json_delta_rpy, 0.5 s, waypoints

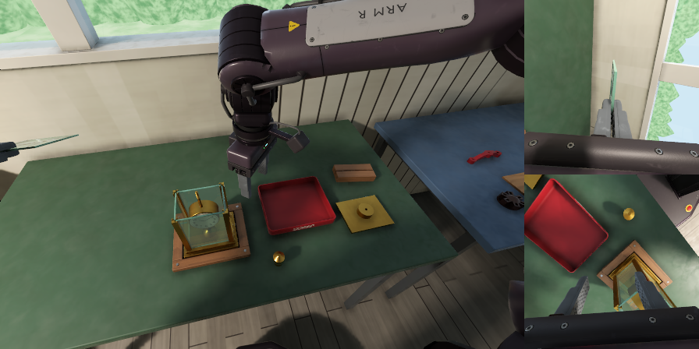R 458 -40 226, 0 0 -100, -82 58 0, 64. L 497 393 331, 88 7 -47, 47 3 88, 2. Base. Head -8 48. Camera 133 -9 602, 67 -10 -74, -14 -99 0

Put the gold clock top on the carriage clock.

{"right": {"position": {"x": 6.4, "y": -105.1, "z": -44.6}, "rotation": {"roll": -0.5, "pitch": 0.1, "yaw": -2.2}}, "left": {"position": {"x": -0.2, "y": -0.3, "z": 0.4}, "rotation": {"roll": 0.0, "pitch": -0.1, "yaw": 0.0}, "grip": 0.03}, "base": {"forward": -0.1, "left": -0.1, "turn_left": 0.0}, "head": {"pan": 0.1, "tilt": 0.0}}
